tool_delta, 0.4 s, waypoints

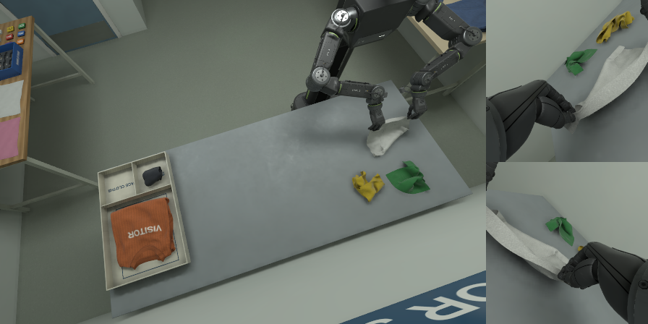R 642 1096 597, 5 99 -13, 35 -14 -93, 0, tips 11 39 103, 18 37 104, 2 47 108, -10 39 103, -24 40 92. L 839 1096 652, 3 99 -14, -20 14 97, 0, tips 12 -33 104, 17 -43 106, 3 -42 105, -11 -38 102, -23 -40 92. Base. Camera 1187, -6 93 35, 100 7 0

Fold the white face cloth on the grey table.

R496525454485501496501t508537473i496479486m502481489r500500500l500500500 L499484453515500497500t508458471i498525486m501512492r500500500l500500500 B500500500
